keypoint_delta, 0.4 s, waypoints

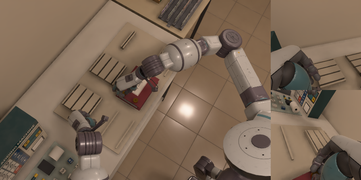R 60 1308 575, -1 100 0, -99 -1 -14, 4, tips 19 49 150, 32 69 152, 9 77 154. L -99 1177 386, 31 89 35, 85 -9 -52, 17, tips 21 -39 153, 30 -76 155, 6 -76 155. Base. Camera 1386, 8 91 41, 100 -9 0

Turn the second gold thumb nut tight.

R498498503525500509479501493t503483503i501516502m500508501 L498501502497501501505500497t500500500m500500500 B500500500
